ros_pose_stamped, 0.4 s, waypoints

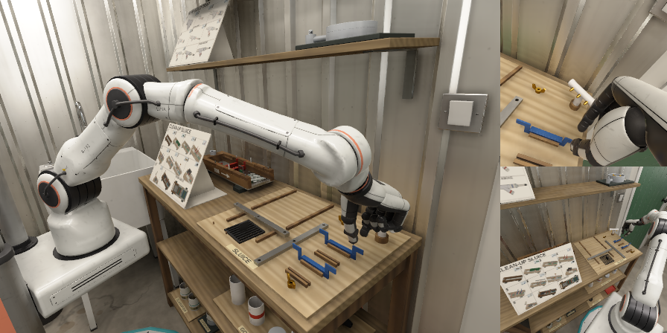R 392 -667 96, 13 13 -98, 90 -42 7, 4, tips 22 48 177, 22 85 178, 9 62 106, -14 57 94, -30 55 85. Base. Camera -214 -814 483, 76 57 -33, 58 -81 -7
pose: {position: {x: 0.3921, y: -0.6675, z: 0.0963}, orientation: {x: -0.838, y: -0.538, z: -0.092, w: 0.019}}
gripper: {position: 0.0041}
thumb: {thumb_x: 0.0217, thumb_y: 0.0483, thumb_z: 0.1770}
index: {index_x: 0.0224, index_y: 0.0855, index_z: 0.1780}
middle: {middle_x: 0.0088, middle_y: 0.0620, middle_z: 0.1056}
ring: {ring_x: -0.0143, ring_y: 0.0568, ring_z: 0.0938}
little: {little_x: -0.0302, little_y: 0.0551, little_z: 0.0845}
base: {forward: 0.0000, left: 0.0000, turn_left: 0.000}

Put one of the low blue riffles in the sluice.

pose: {position: {x: 0.4034, y: -0.6557, z: 0.0518}, orientation: {x: -0.837, y: -0.540, z: -0.090, w: 0.020}}
gripper: {position: 0.0040}
thumb: {thumb_x: 0.0217, thumb_y: 0.0484, thumb_z: 0.1769}
index: {index_x: 0.0221, index_y: 0.0850, index_z: 0.1775}
middle: {middle_x: 0.0087, middle_y: 0.0621, middle_z: 0.1050}
ring: {ring_x: -0.0144, ring_y: 0.0573, ring_z: 0.0936}
little: {little_x: -0.0299, little_y: 0.0551, little_z: 0.0844}
base: {forward: -0.0001, left: 0.0000, turn_left: 0.000}
